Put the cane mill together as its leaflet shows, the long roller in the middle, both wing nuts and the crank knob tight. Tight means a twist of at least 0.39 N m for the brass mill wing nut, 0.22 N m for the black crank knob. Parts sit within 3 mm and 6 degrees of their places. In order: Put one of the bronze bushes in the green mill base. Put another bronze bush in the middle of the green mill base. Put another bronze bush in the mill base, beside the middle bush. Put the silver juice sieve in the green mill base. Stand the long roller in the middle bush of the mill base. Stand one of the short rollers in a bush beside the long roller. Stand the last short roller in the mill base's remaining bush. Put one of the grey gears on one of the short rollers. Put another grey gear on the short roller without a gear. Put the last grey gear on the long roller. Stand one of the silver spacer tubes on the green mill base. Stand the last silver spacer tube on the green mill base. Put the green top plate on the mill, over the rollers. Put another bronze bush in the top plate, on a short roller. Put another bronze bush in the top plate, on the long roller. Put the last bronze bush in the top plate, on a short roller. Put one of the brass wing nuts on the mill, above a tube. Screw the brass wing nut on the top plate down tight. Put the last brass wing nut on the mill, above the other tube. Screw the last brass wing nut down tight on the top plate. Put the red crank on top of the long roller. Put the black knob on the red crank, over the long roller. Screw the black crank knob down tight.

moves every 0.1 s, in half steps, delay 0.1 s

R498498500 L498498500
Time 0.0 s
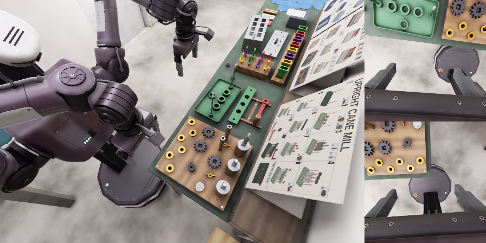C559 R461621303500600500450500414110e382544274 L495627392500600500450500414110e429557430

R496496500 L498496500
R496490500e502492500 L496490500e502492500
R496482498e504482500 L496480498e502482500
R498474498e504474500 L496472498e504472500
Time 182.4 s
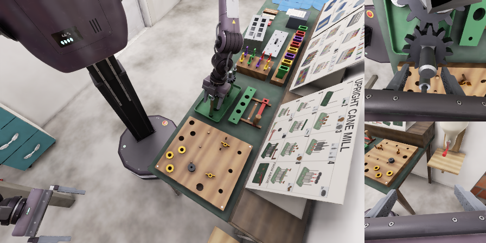C559 R409640258582557495494500400110e308552305 L520671373486597481580500440060e531552441

L498480502
L500464500
L500448500
L502434502
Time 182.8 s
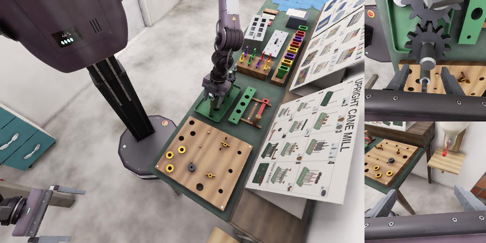C559 R409640258582557495494500400110e308552305 L520665373486597481580500440060e530549445

L510424502
L526426506
L554442510
L578466514
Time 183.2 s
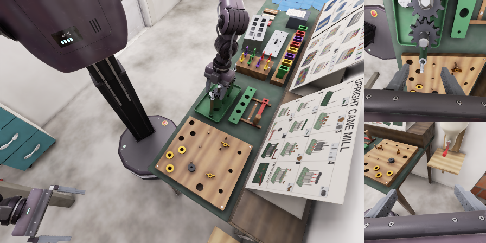C559 R409640258582557495494500400110e308552305 L525650374486597481580500440060e525545452

L590496518502498500500
L592522520506498496500
L582544524510498494500
L572558528512498492500
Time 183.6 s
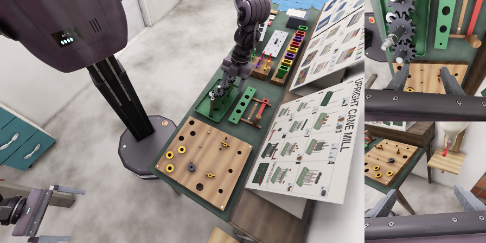C559 R409640258582557495494500400110e308552305 L544651378488598484581500441060e528547448

L560570530512496488500
L552578532514496488500
L546584528514496488500
L538586524512496490500
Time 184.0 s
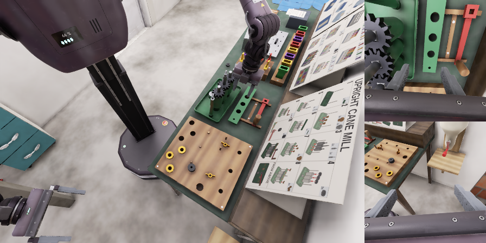C559 R409640258582557495494500400110e308552305 L558667384495600494582501443060e533553438

L528584518510496492500e518534442
L516576512506498494500e514534446
L510552504
L500534506
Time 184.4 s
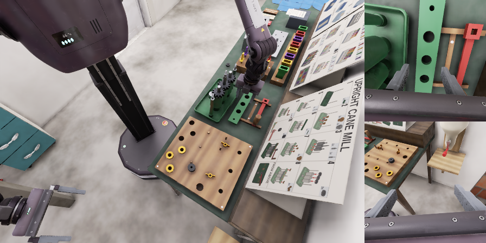C559 R409640258582557495494500400110e308552305 L563685387499600500583501445060e535560428

L498514502
hold
hold
hold
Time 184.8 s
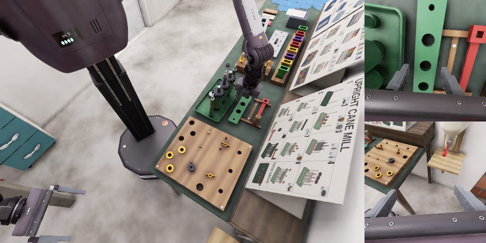C559 R409640258582557495494500400110e308552305 L563688387500600500583500445060e535561427

L498506500
L498514502
L500522502
L500524500
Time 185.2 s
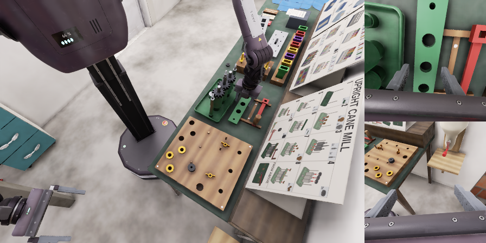C559 R409640258582557495494500400110e308552305 L563691387500600500583500445060e535563425

L498522500
L500516502
L498508502500502500500
hold
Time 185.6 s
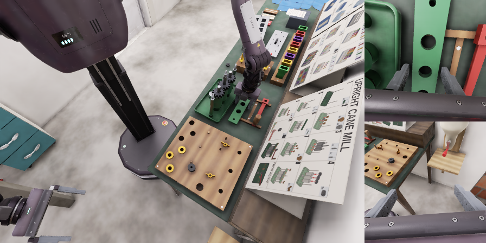C559 R409640258582557495494500400110e308552305 L563695387500600500583500444060e535565423

hold
L500498500500500500475
hold
hold
hold
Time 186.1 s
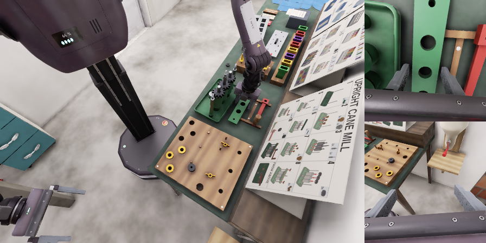C559 R409640258582557495494500400110e308552305 L564695387500600500583500444060e535565423

hold
hold
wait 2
L498496502
L498486502
